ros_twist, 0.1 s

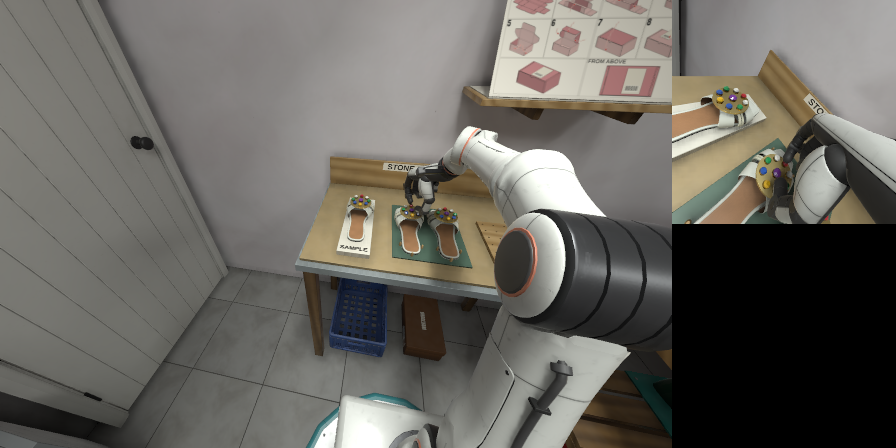R 705 17 908, 0 0 -100, 93 38 0, 16, tips 24 39 155, 25 91 156, 10 62 96, -14 58 85, -31 58 76. Base. Camera 26 171 1364, 76 14 -64, 18 -98 0

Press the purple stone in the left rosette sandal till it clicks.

twist: {linear: {x: -0.004, y: -0.073, z: 0.061}, angular: {x: 0.00, y: 0.00, z: -0.61}}
gripper: {position: 0.035}
thumb: {thumb_x: -0.013, thumb_y: -0.042, thumb_z: 0.080}
index: {index_x: -0.007, index_y: 0.028, index_z: 0.074}
middle: {middle_x: 0.000, middle_y: 0.008, middle_z: 0.020}
ring: {ring_x: -0.010, ring_y: -0.004, ring_z: 0.054}
little: {little_x: 0.010, little_y: -0.024, little_z: 0.027}
cmd_vel: {linear: {x: 0.000, y: 0.000}, angular: {z: 0.00}}
